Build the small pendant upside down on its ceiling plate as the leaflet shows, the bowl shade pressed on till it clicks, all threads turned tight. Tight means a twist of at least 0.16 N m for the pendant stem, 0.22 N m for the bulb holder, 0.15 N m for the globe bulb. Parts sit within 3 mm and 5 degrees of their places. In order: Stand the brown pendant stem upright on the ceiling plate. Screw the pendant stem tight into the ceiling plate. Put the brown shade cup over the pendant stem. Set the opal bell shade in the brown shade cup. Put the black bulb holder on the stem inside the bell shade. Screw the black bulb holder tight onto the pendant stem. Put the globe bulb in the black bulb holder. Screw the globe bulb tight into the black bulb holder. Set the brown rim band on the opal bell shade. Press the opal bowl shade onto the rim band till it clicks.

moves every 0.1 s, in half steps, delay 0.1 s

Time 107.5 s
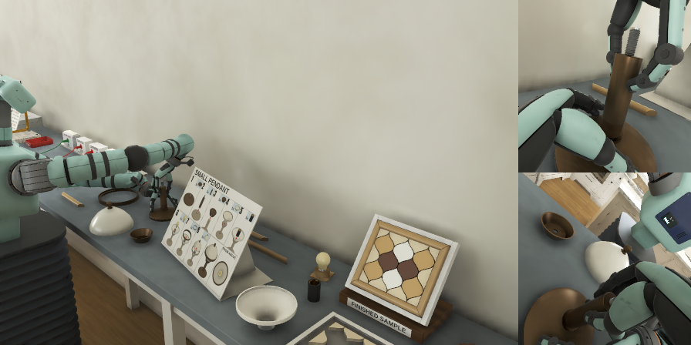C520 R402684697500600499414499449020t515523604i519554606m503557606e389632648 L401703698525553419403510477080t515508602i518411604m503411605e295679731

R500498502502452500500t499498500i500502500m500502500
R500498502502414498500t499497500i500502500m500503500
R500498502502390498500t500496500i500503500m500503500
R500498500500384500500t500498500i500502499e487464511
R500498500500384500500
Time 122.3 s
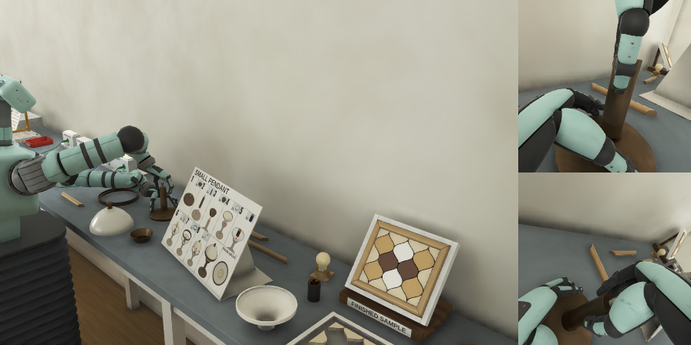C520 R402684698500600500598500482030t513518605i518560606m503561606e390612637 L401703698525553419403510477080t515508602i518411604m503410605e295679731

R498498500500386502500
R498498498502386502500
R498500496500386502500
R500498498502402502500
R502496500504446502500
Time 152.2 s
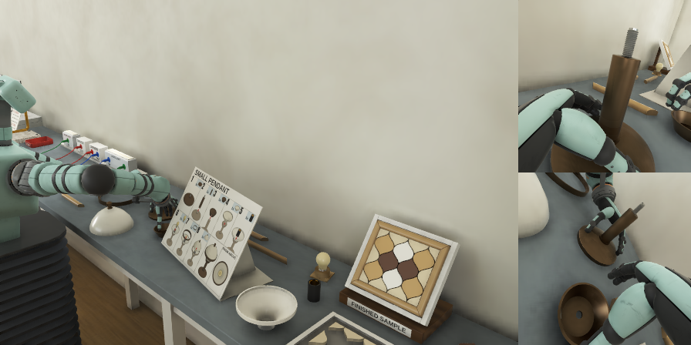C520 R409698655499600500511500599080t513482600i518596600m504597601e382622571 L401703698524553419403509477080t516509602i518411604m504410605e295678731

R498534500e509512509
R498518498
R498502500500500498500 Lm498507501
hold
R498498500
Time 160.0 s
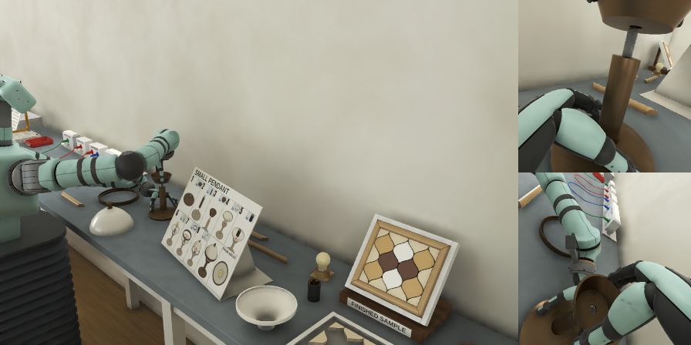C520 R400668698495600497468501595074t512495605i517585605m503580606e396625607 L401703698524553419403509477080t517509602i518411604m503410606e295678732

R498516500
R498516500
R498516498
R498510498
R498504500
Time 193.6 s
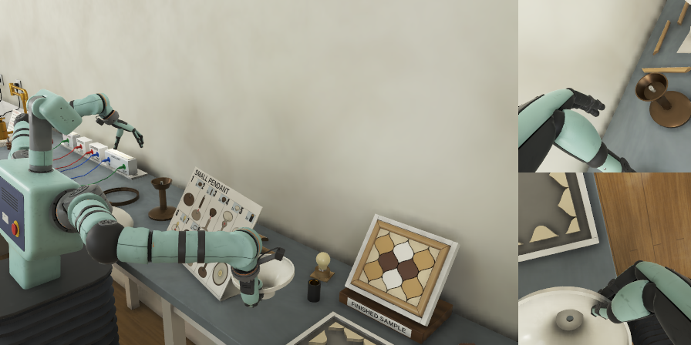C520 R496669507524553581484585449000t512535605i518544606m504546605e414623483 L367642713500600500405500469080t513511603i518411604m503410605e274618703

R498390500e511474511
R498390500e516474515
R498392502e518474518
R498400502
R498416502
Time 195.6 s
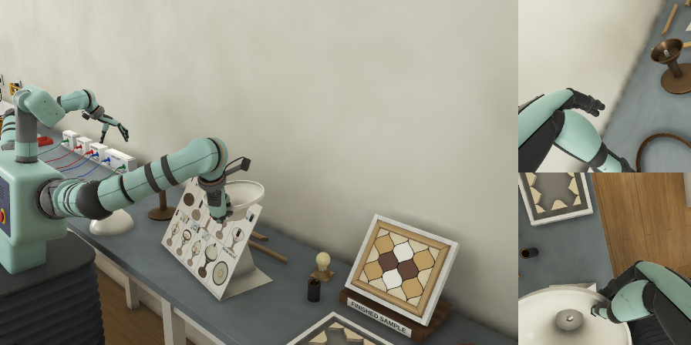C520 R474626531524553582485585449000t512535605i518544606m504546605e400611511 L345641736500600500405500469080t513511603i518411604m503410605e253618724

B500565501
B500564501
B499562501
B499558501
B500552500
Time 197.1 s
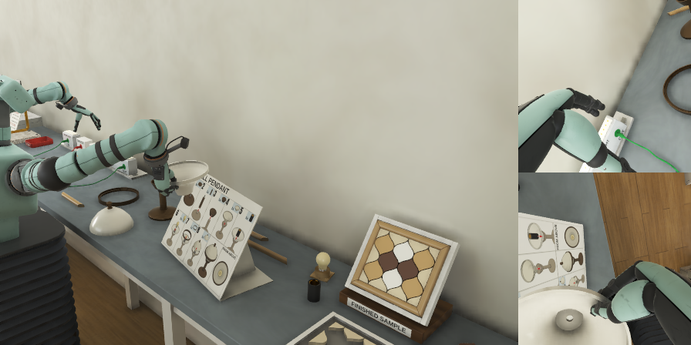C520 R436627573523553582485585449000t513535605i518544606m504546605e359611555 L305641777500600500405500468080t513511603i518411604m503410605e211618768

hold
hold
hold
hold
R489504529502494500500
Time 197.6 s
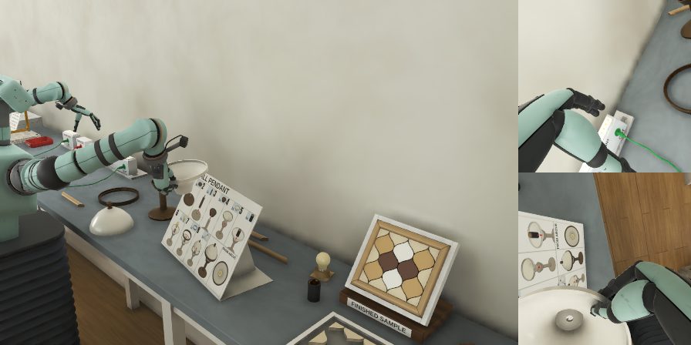C520 R435626573523553582485585449000t513535605i518544606m504546605e359611555 L305642777500600500405500468080t513511603i518411604m503410605e211618768

R480512564500486500500
R477516587500480498500
R474520599502478498500
R472524603502476500500
R472524605502474500500
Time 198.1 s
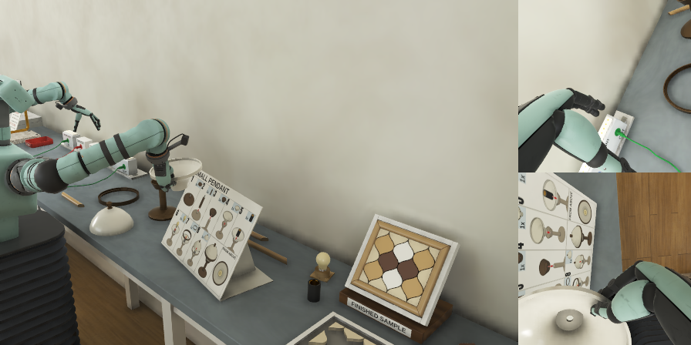C520 R430632594511553584493585447000t513535605i518544606m504546605e358613554 L305642778500600500405500468080t513511603i518411604m503410605e211618768

R473524607502474500500
R470524606502476500500e530506519
R470524606502476500500
R473524607502474500500
R473524607502474500500
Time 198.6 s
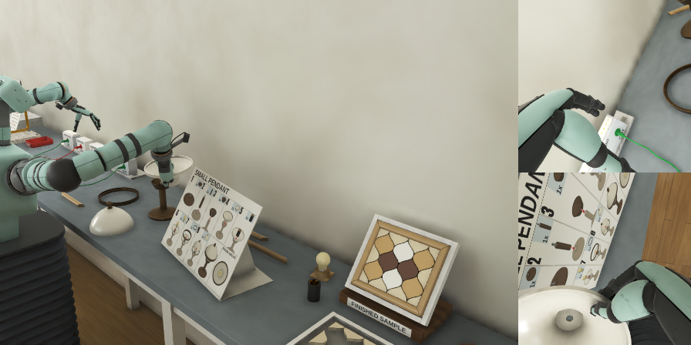C520 R423640624490553584506585447000t513535605i518544606m504546605e364614558 L305642778500600500405500468080t513511603i518411604m503410605e211618768

R473526607502476500500
R473526607502476500500
R473524607502474500500
R473524607502476500500
R473524607502476500500
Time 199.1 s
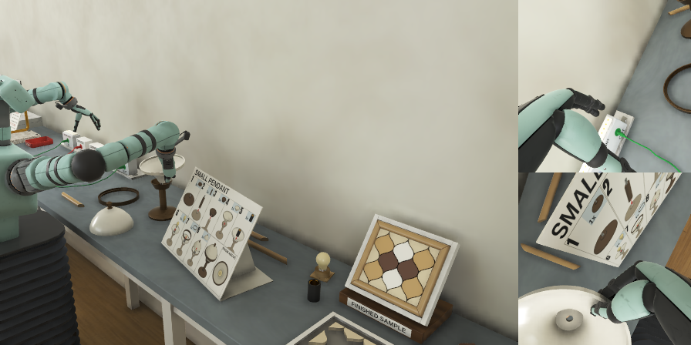C520 R416648654470553579519585450000t513535605i518544606m504546605e376611571 L305642778500600500405500468080t513511603i518411604m503410605e211618767

R472524605502476500500e544494582
R474522601502478500500e539496585
R477518587502480500500e530498577
R483516568502484500500e523504564
R490506537i496469481e514504541
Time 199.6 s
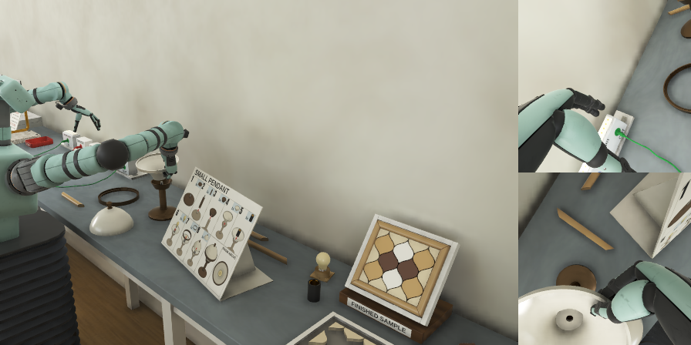C520 R409655681454553571528585455000t513535605i518544606m504546605e387610592 L305642778500600500405500468080t513511603i518411604m503410605e211618767

Re505504514
R498496496
R498496496
R500496500498500500500
R509498507488500505500
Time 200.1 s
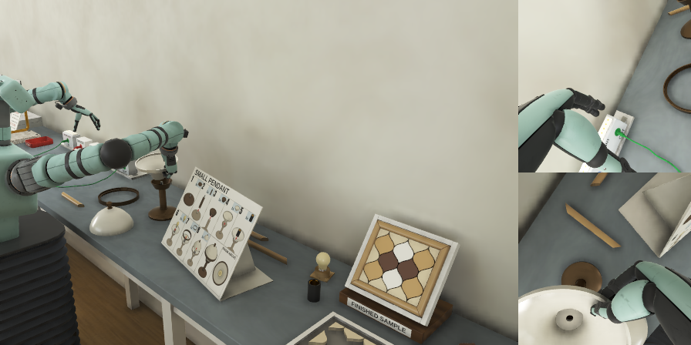C520 R408656684453553571529585456000t513535605i518544606m504546605e389611596 L304641777500600500405500468080t513511603i518411604m503410605e211618767

R515500511481500508500
R509500509486500505500
R500496502496500502500
R498494496
hold
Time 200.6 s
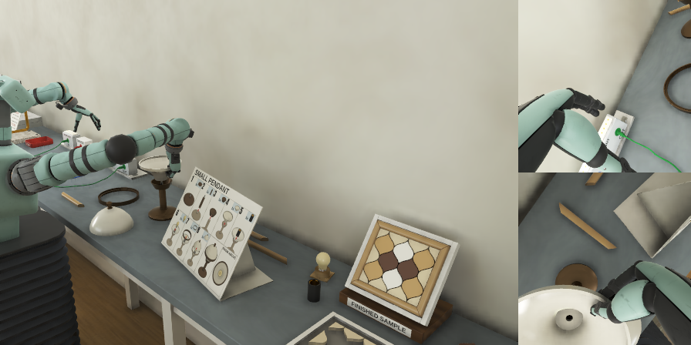C520 R411657686451558565526581447000t513535605i518544606m504546605e390610604 L305642778500600500405500468080t513511603i518411604m503410605e211618767

hold
hold
R500502500
R500506500500500502500
R498506498
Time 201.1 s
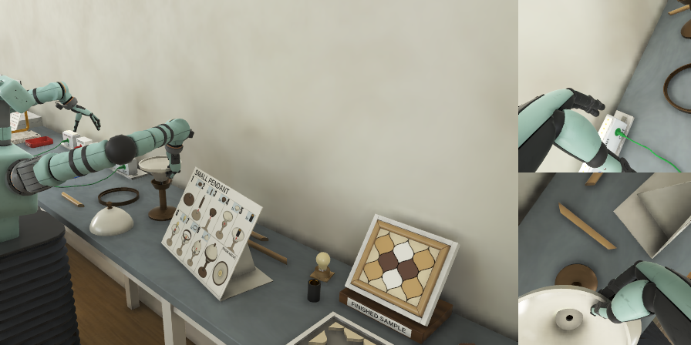C520 R411658686451558565526581447000t513535605i518544606m504546605e390610604 L305642778500600500405500468080t513511603i518411604m503410605e211618767

R498506496
R498508496t508538476i496468480
R498512498
R498512498
R498512498
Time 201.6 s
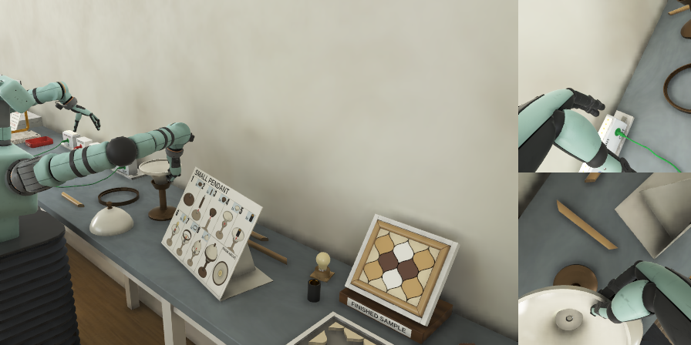C520 R411661686450558565525581447000t513535605i518544606m504546605e391612604 L304642778500600500405500468080t513511603i518411604m503410605e211618767

R498512498
R498512498
R498508498
R498502498
hold
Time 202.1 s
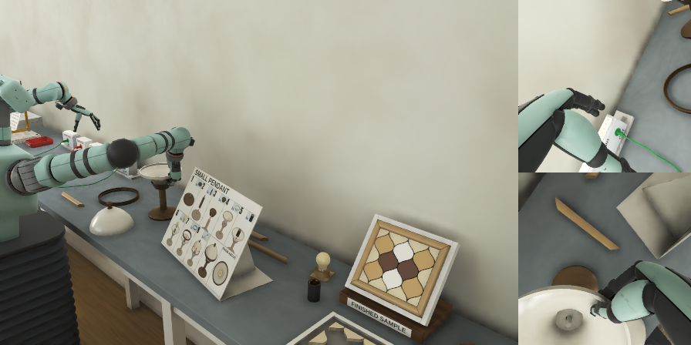C520 R411665686450558565525581447000t513535605i518544606m504546605e391613604 L305642778500600500405500468080t513511603i518411604m503410605e211618767

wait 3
R498498498500500500500t504521491i498483492m500493496
Rt500501500i500501500m500499500
Rt500499500m500501500
Rt500499500i500501500m500502500
Rt501499499i500501500m500502499
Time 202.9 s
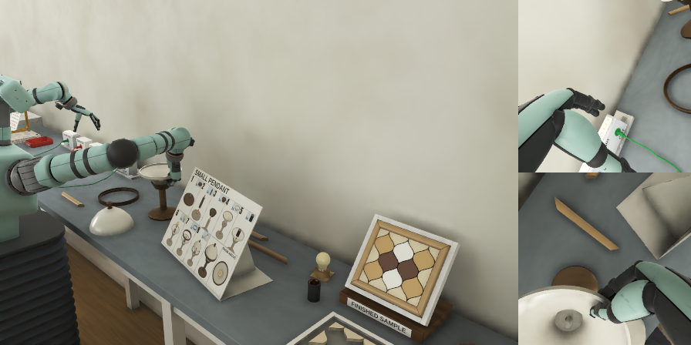C520 R411665686450558565525581447001t512533605i518545606m504547605e391613604 L304642778500600500405500468080t513511603i518411604m503410605e211618767

Rt501498499i500502500m500503500
Rt501492499i500512500m500508500
Rt500485499i500515500m500513501
Rt500484500i500516499m500516500
Rm500511500
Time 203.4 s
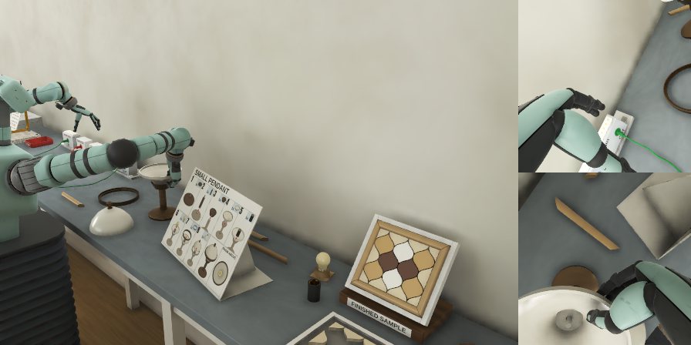C520 R411666686450558565525581447021t513523604i518557606m504557605e391613604 L305642778500600500405500468080t513511603i518411604m503410605e211618767

Rt500495500i500505499m500504500
Ri500501500
hold
hold
R503490492
R512480479
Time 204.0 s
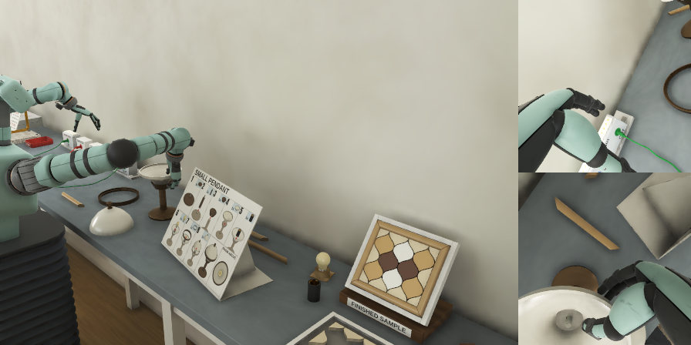C520 R411665686450558565525581447036t513515604i518564606m504564605e391613604 L305642778500600500405500468080t513511603i518411604m503410605e211618767

R523466468
R530452457
R528436459
R519422472
R510424483
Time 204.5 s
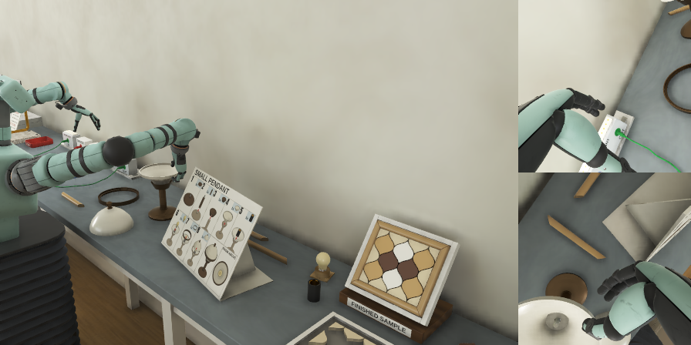C520 R418653676450558565525581447036t513515604i518563606m504564605e390610600 L305642778500600500405500468080t513511603i518411604m503410605e211618767

R505438489
R501458494
hold
R500496498
hold
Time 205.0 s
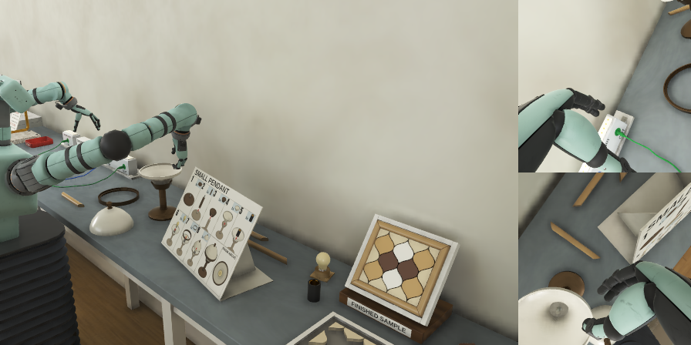C520 R420641674450558565525581447036t513515604i518563606m504564605e388606600 L304642778500600500405500468080t513511603i518411604m503410605e211618767

hold
hold
R498494498 L498496498
R496482498e500494504 L496484496e502494502
R496466496500500498500e500486502 L496466496e504482500
R496454496e500478504 L496454496502500498500e506474499
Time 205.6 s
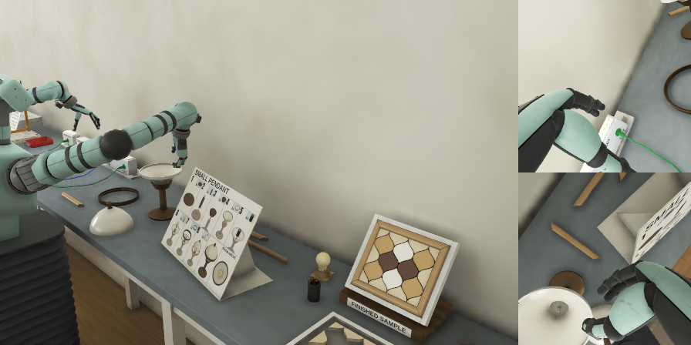C520 R420639674450558565525581447036t513515604i518563606m504564605e388605600 L304639778500600500405500468080t513511603i518411604m503410605e211617767

R498454496e501474508 L498454496e508470501
R498462500e499470510 L500462500500500500500e508466501
R500480502e501482510 L502478502e508480501
R502496502e505500512 L502494502
hold
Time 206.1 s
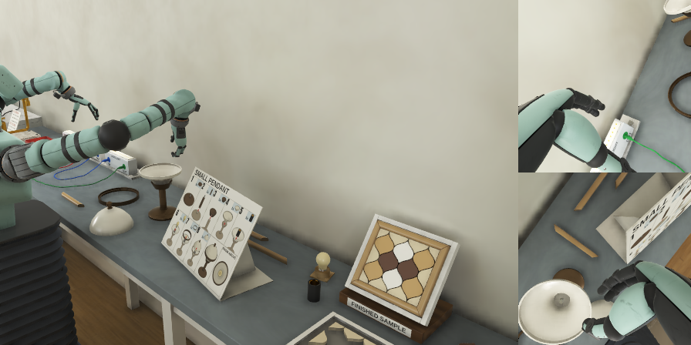C520 R419630674451558565526581447036t513515604i518563606m504564605e388598601 L304630777501600501405501468080t513511603i518411604m503410605e212609767

L500498500
L496494498500500500500
hold
B500499500
B499494500
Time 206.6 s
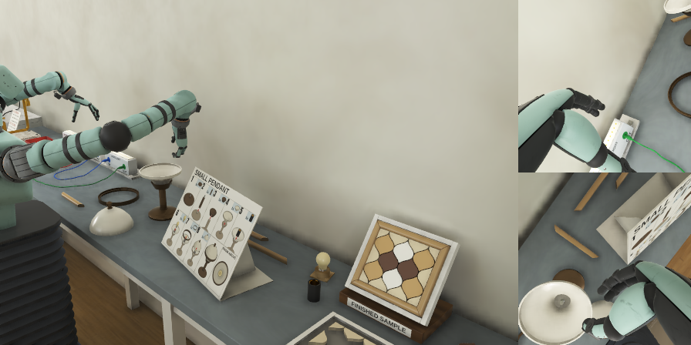C520 R420630674451558565526581447036t513515604i518563606m504564605e388599601 L304630778501600500405501468080t513511603i518411604m503410605e212609767

B498486500
B498478500
L507494489 B497469500
B496461500
B495454500
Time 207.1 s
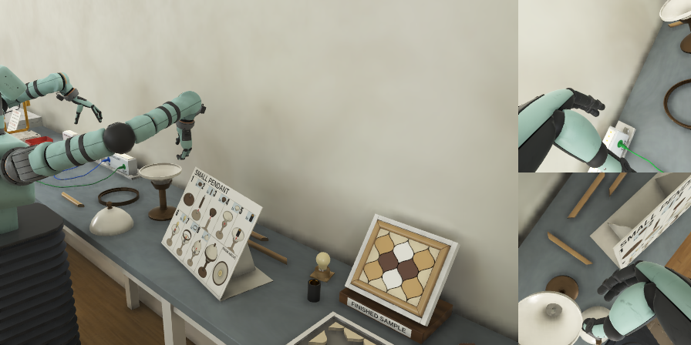C520 R427630666451559564526580447036t513515604i518563606m504564605e394599594 L311631769501600500405501468080t513511603i518411604m503410605e218609760

B494448501
B493443501
B493439500
B493436500
B493434500
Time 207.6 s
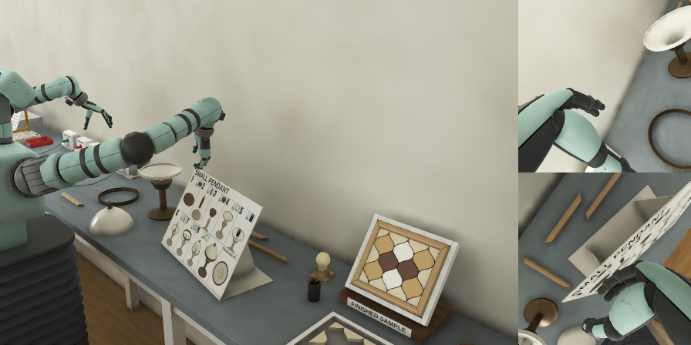C520 R446630640451558564526581447036t513515604i518563606m504564605e412599570 L330630744501600500405501468080t513511603i518411604m503410605e235609735

B493433500
B493433500
B493435501
B493437501
B493440500
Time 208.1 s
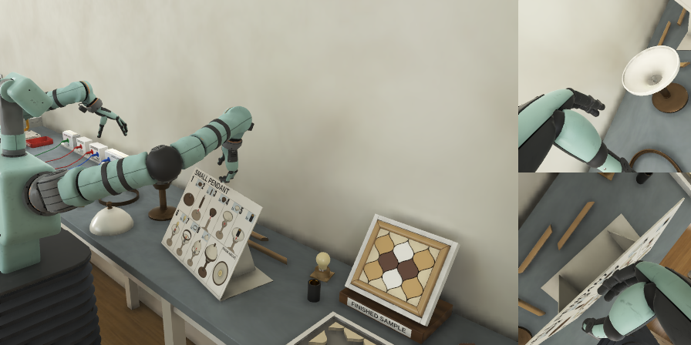C520 R469630611450558565526581447036t513515604i518563606m504564605e435599541 L353630714500600500405501468080t513511603i518411604m503410605e258609706

B494445500
B494451500
R494496505 B495457500
R492494505500500500500 B496464500
B497472500
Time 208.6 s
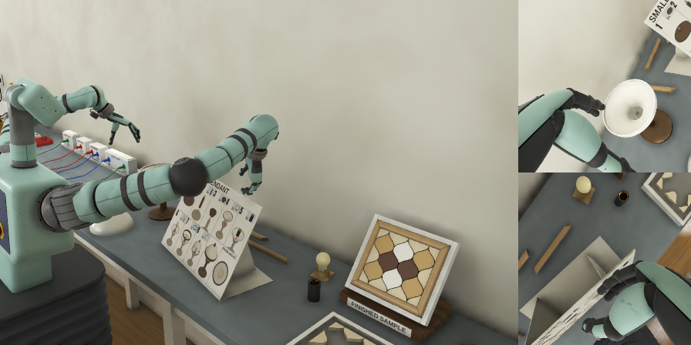C520 R486630588450558565526581447036t513515604i518563606m504564605e453599517 L371630691500600501405501468080t513511603i518411604m503410605e276609682

B498480500
B499489500
hold
hold
hold
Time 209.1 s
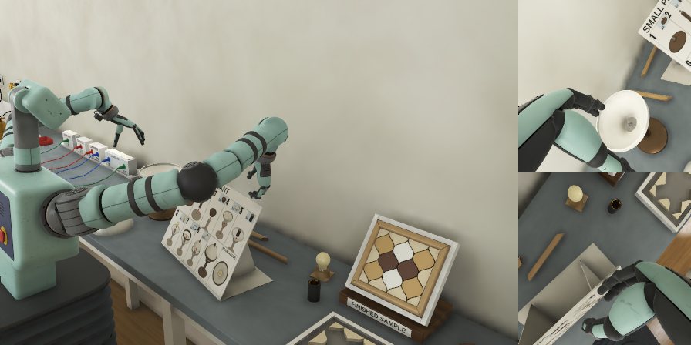C520 R491630582450558565526581447036t513515604i518563606m504564605e459599510 L375630685500600500405501468080t513511603i518411604m503410605e282609674

hold
hold
R524496481493486489500t500498500i500502500m500501500
R547494471486470477500t500493500i500507500m500507500
R555490470483464472500t500490500i500510500m500510500
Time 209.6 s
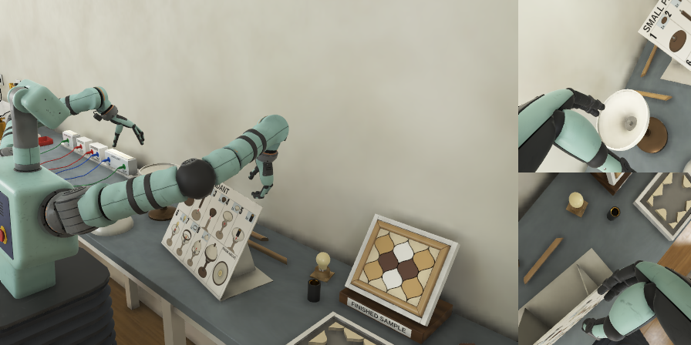C520 R494630580449563558535577447037t513514604i518564606m504564605e459598511 L375630685501600501405501468080t513511603i518411604m503410605e282609675

R557490468483460468500
R559492466480460466500
R559498464480460466500
R559510464482458466500
R559526464482458466500
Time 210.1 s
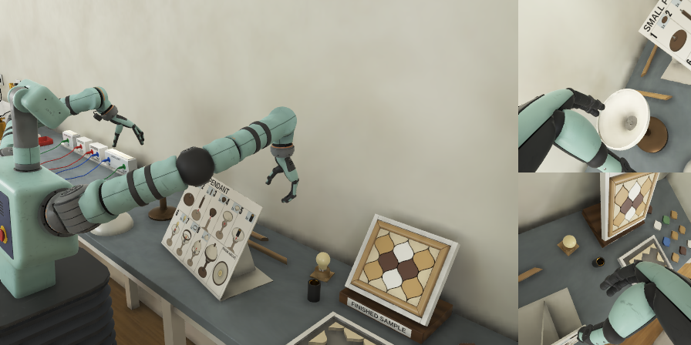C520 R511630570455585527573552456055t513505604i518573606m504574605e458594519 L375630686501600500405501468080t513511603i518411604m503410605e282609675

R557550464484460465500
R553572467488462465500
R543588472493466469500
R536598474497470472500
R528602479500474476500
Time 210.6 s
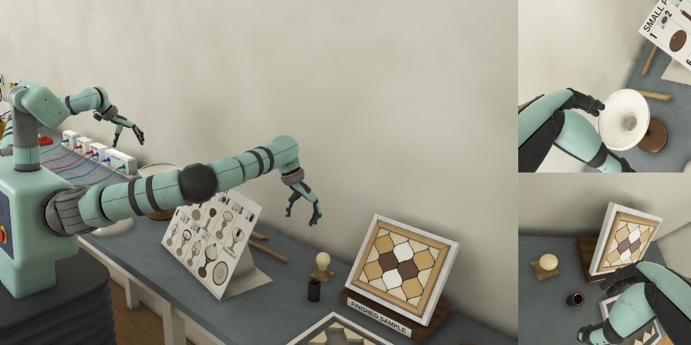C520 R526650561478597503596522482056t513505604i518574606m504574605e460601511 L375630686501600500405501468080t513511603i518411604m503410605e282609675

R524604483500478478500
R520604484500478480500
R518598484502480482500
R515580486503484486500
R511558491501488490500
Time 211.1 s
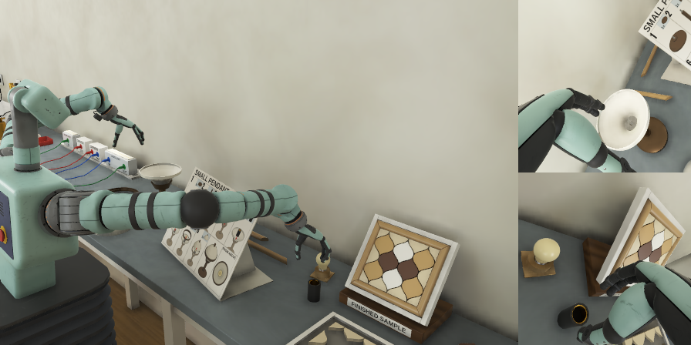C520 R534678556496600500600504503056t513505604i518574606m504574605e461614503 L375630686501600500405501468080t513511603i518411604m503410605e282609675

R504530496501494494500
hold
hold
R498496498
hold
hold
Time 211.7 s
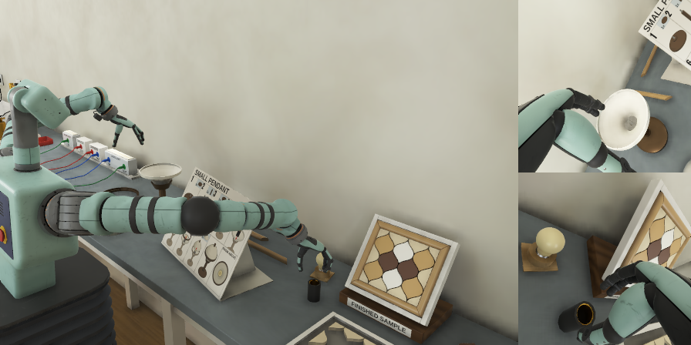C520 R535684555500600500600500507056t513505604i518574606m504574605e461618503 L375630686501600500405501468080t513511603i518411604m503410605e282609675

hold
R500496498
hold
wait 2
R500514496500500498500
R501532494
